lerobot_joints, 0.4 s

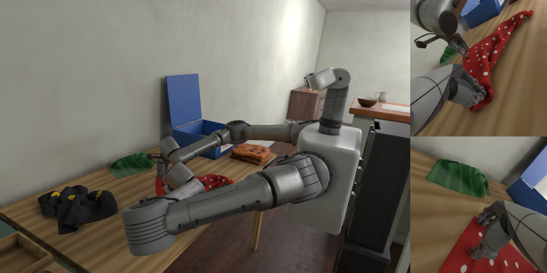R joints 77 24 -83 77 49 -93 117, 755 -57 797, -1 1 -100, 71 -71 -1, 64, tips 12 11 134, 25 91 136, 6 91 135, -11 91 131. L joints 56 64 -77 132 38 -53 52, 537 133 802, 0 0 -100, -75 67 0, 0, tips 19 -50 133, 28 -55 136, 5 -51 136, -11 -52 131. Torso joints 624. Base. Camera -2 921 1426, 45 -84 -31, -87 -50 7
{"right_j1.pos": 77.1, "right_j2.pos": 23.6, "right_j3.pos": -83.1, "right_j4.pos": 77.0, "right_j5.pos": 49.3, "right_j6.pos": -92.5, "right_j7.pos": 117.4, "right_grip.pos": 61, "right_thumb_x.pos": 12.1, "right_thumb_y.pos": 11.3, "right_thumb_z.pos": 134.0, "right_index_x.pos": 24.9, "right_index_y.pos": 91.4, "right_index_z.pos": 135.6, "right_middle_x.pos": 6.4, "right_middle_y.pos": 90.7, "right_middle_z.pos": 135.0, "right_ring_x.pos": -11.1, "right_ring_y.pos": 91.2, "right_ring_z.pos": 131.4, "left_j1.pos": 56.4, "left_j2.pos": 63.9, "left_j3.pos": -77.1, "left_j4.pos": 132.4, "left_j5.pos": 38.2, "left_j6.pos": -52.8, "left_j7.pos": 52.4, "left_grip.pos": 0, "left_thumb_x.pos": 18.6, "left_thumb_y.pos": -50.2, "left_thumb_z.pos": 133.0, "left_index_x.pos": 27.7, "left_index_y.pos": -55.3, "left_index_z.pos": 136.1, "left_middle_x.pos": 5.2, "left_middle_y.pos": -51.5, "left_middle_z.pos": 135.8, "left_ring_x.pos": -11.1, "left_ring_y.pos": -51.5, "left_ring_z.pos": 131.2, "t1.pos": 623.8, "forward.pos": 0.0, "left.pos": 0.0, "turn_left.pos": 0.0}

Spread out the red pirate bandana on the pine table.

{"right_j1.pos": 77.0, "right_j2.pos": 23.3, "right_j3.pos": -83.0, "right_j4.pos": 77.6, "right_j5.pos": 49.2, "right_j6.pos": -93.1, "right_j7.pos": 118.0, "right_grip.pos": 42, "right_thumb_x.pos": 13.3, "right_thumb_y.pos": 19.1, "right_thumb_z.pos": 134.0, "right_index_x.pos": 24.9, "right_index_y.pos": 83.5, "right_index_z.pos": 135.6, "right_middle_x.pos": 6.4, "right_middle_y.pos": 83.2, "right_middle_z.pos": 135.1, "right_ring_x.pos": -11.1, "right_ring_y.pos": 79.9, "right_ring_z.pos": 131.4, "left_j1.pos": 56.4, "left_j2.pos": 63.9, "left_j3.pos": -77.1, "left_j4.pos": 132.4, "left_j5.pos": 38.2, "left_j6.pos": -52.8, "left_j7.pos": 52.4, "left_grip.pos": 0, "left_thumb_x.pos": 23.5, "left_thumb_y.pos": -85.7, "left_thumb_z.pos": 110.2, "left_index_x.pos": 17.2, "left_index_y.pos": -27.9, "left_index_z.pos": 121.6, "left_middle_x.pos": 5.4, "left_middle_y.pos": -38.3, "left_middle_z.pos": 127.7, "left_ring_x.pos": -11.1, "left_ring_y.pos": -51.9, "left_ring_z.pos": 131.3, "t1.pos": 623.8, "forward.pos": 0.0, "left.pos": 0.0, "turn_left.pos": 0.0}
